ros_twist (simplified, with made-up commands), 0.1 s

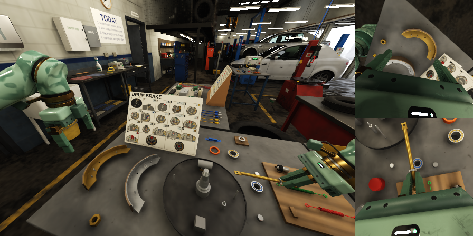R 492 -277 955, 1 59 -81, 100 -2 0, 9. L 399 421 1085, 1 0 -100, 94 35 1, 110. Base. Head 14 31. Camera 175 22 1344, 83 21 -51, 25 -97 0

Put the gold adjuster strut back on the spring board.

right_twist: {linear: {x: -0.074, y: -0.261, z: -0.029}, angular: {x: 0.00, y: 0.00, z: 0.00}}
right_gripper: {position: 0.000}
left_twist: {linear: {x: 0.000, y: 0.000, z: 0.000}, angular: {x: 0.00, y: 0.00, z: 0.00}}
left_gripper: {position: 0.110}
cmd_vel: {linear: {x: 0.000, y: 0.000}, angular: {z: 0.00}}
head: {pan: 0.00, tilt: 0.00}
